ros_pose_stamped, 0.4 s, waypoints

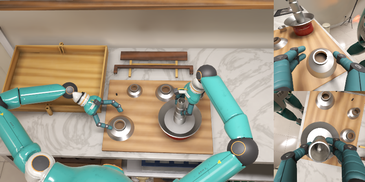R 484 -206 1065, -16 30 -94, 89 46 0, 33, tips 0 -26 146, 12 24 147, -12 25 147. L 407 76 963, -10 -84 -53, -97 20 -13, 74, tips 0 46 145, 12 -45 146, -12 -45 146. Base. Camera -143 -283 2282, 46 20 -86, 28 -96 -7
right_pose: {position: {x: 0.4841, y: -0.2064, z: 1.0650}, orientation: {x: -0.512, y: -0.841, z: -0.091, w: 0.148}}
right_gripper: {position: 0.0334}
right_thumb: {thumb_x: 0.0000, thumb_y: -0.0257, thumb_z: 0.1457}
right_index: {index_x: 0.0115, index_y: 0.0242, index_z: 0.1467}
right_middle: {middle_x: -0.0115, middle_y: 0.0254, middle_z: 0.1468}
left_pose: {position: {x: 0.4070, y: 0.0763, z: 0.9628}, orientation: {x: 0.526, y: -0.697, z: 0.350, w: 0.338}}
left_gripper: {position: 0.0737}
left_thumb: {thumb_x: 0.0000, thumb_y: 0.0460, thumb_z: 0.1453}
left_index: {index_x: 0.0115, index_y: -0.0448, index_z: 0.1464}
left_middle: {middle_x: -0.0115, middle_y: -0.0447, middle_z: 0.1464}
base: {forward: 0.0000, left: 0.0000, turn_left: 0.000}

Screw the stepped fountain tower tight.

right_pose: {position: {x: 0.4854, y: -0.2084, z: 1.0642}, orientation: {x: -0.536, y: -0.826, z: -0.099, w: 0.144}}
right_gripper: {position: 0.0460}
right_thumb: {thumb_x: 0.0000, thumb_y: -0.0325, thumb_z: 0.1457}
right_index: {index_x: 0.0115, index_y: 0.0315, index_z: 0.1467}
right_middle: {middle_x: -0.0115, middle_y: 0.0311, middle_z: 0.1467}
left_pose: {position: {x: 0.4074, y: 0.0759, z: 0.9627}, orientation: {x: 0.526, y: -0.697, z: 0.350, w: 0.338}}
left_gripper: {position: 0.0741}
left_thumb: {thumb_x: 0.0000, thumb_y: 0.0462, thumb_z: 0.1452}
left_index: {index_x: 0.0115, index_y: -0.0451, index_z: 0.1464}
left_middle: {middle_x: -0.0115, middle_y: -0.0450, middle_z: 0.1462}
base: {forward: 0.0000, left: -0.0001, turn_left: 0.000}
